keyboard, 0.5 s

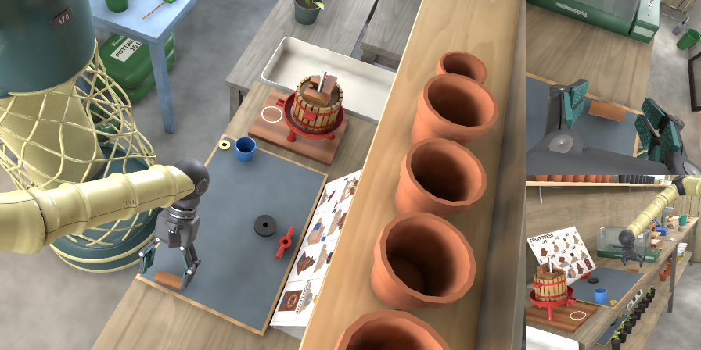R -144 935 324, -21 77 -60, -95 0 32, 86. Base. Camera 1010, 6 84 53, 100 -8 0

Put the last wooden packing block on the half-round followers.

> f17 s6
